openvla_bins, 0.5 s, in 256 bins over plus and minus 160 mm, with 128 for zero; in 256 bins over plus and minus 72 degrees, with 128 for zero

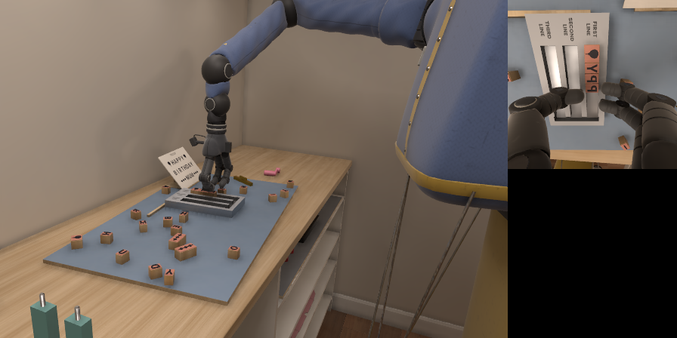R -123 60 1202, -6 96 27, 35 -23 91, 24, tips 0 -24 159, 15 22 160, -15 22 160. Base. Camera 455, 5 -96 -28

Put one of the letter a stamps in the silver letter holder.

126 77 175 127 150 134 40 128 128 128 128 128 128 128 128 128 128 128 128
